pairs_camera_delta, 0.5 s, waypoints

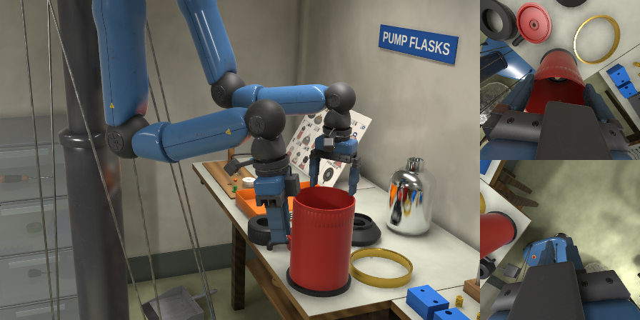R 79 139 1036, 15 95 27, -33 30 -89, 24. L 234 63 1350, -2 95 32, 84 19 -50, 94. Base. Camera 735, 2 -94 -33

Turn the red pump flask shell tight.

R: position x=+0 y=+0 z=+0 | L: position x=-2 y=+14 z=+2 rotation rx=+0.0 ry=+0.2 rz=+0.0 | base forward=+0 left=+0 turn_left=+0.0
